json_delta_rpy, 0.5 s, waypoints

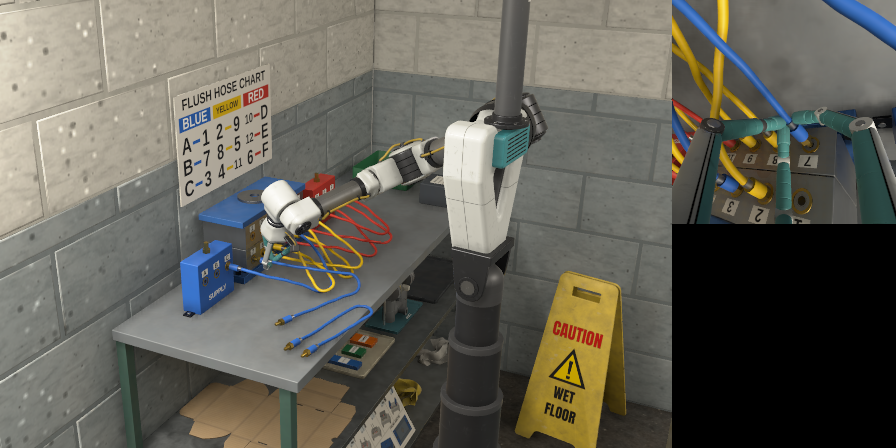R 666 -125 59, 40 -40 -82, 74 67 4, 3, tips 0 -3 197, 13 9 198, -4 2 198. Base. Camera -618 1538 1027, 50 -78 -38, -84 -55 1

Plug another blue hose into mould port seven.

{"arm": {"position": {"x": 10.1, "y": 2.5, "z": -2.1}, "rotation": {"roll": 0.2, "pitch": -1.0, "yaw": -1.5}, "grip": 0.22, "thumb": {"thumb_x": 0.0, "thumb_y": 23.8, "thumb_z": -10.9}, "index": {"index_x": -34.9, "index_y": -22.2, "index_z": -18.0}, "middle": {"middle_x": 32.1, "middle_y": -18.2, "middle_z": -19.1}}}
